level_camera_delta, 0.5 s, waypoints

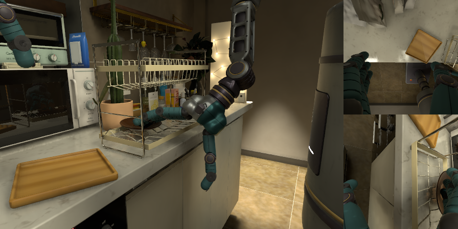R -12 279 672, -68 73 -11, -69 -58 43, 202, tips 0 -150 209, 37 148 215, 0 148 215, -37 148 215. L -364 -30 353, 0 100 0, 54 0 84, 202, tips 0 120 232, 37 -117 234, 0 -117 234, -37 -117 234. Camera 256, 0 21 98, 100 2 0

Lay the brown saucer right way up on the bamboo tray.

R530505481498500499500t500500500i500499500m500499500r500499501 L500500501500500500500
